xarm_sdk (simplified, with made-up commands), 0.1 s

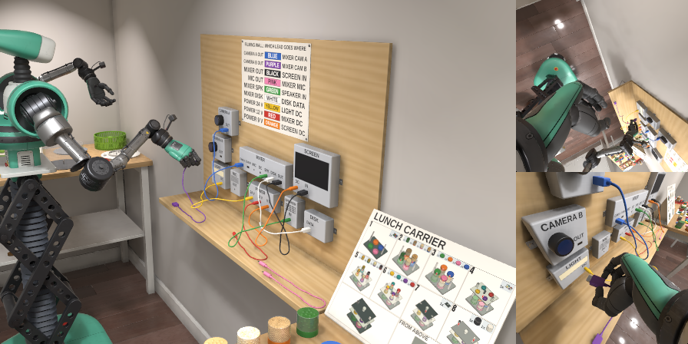R 562 -271 184, 51 17 -84, 36 -93 3, 8, tips 19 30 107, 18 61 109, 7 45 63, -10 43 56, -22 42 51. L 406 253 408, 35 -91 -21, -10 -25 96, 20, tips 15 -29 124, 21 -64 125, 4 -65 125, -12 -65 122, -28 -67 109. Base. Camera -286 -2119 737, 51 82 -28, 85 -53 1
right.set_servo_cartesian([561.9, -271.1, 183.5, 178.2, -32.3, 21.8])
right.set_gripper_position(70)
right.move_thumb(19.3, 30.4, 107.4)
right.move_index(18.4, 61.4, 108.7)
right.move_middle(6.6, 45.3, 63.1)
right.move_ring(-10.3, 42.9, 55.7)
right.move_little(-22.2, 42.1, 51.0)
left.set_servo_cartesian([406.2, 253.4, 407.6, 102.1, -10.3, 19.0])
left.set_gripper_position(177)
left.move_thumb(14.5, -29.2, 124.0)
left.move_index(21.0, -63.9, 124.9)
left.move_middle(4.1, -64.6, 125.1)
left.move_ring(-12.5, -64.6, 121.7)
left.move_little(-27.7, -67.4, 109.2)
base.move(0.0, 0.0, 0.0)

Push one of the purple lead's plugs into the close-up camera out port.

right.set_servo_cartesian([565.5, -288.0, 201.2, 177.8, -31.9, 13.1])
right.set_gripper_position(0)
right.move_thumb(21.1, 54.3, 92.1)
right.move_index(22.9, 38.4, 91.8)
right.move_middle(6.6, 45.4, 63.1)
right.move_ring(-10.6, 42.3, 56.2)
right.move_little(-21.6, 41.7, 51.1)
left.set_servo_cartesian([406.3, 253.3, 407.7, 102.1, -10.2, 19.0])
left.set_gripper_position(180)
left.move_thumb(14.6, -29.0, 124.0)
left.move_index(21.0, -64.0, 124.9)
left.move_little(-27.6, -67.2, 109.2)
